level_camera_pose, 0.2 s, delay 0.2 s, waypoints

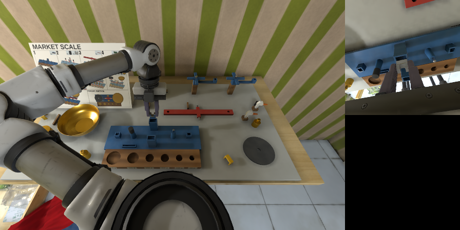R -79 449 361, 0 97 -25, 100 0 -1, 23. Base. Head 0 52. Camera 586, 0 79 61, 100 0 0
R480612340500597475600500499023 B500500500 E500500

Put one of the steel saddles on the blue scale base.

R480614339500597474600500499000
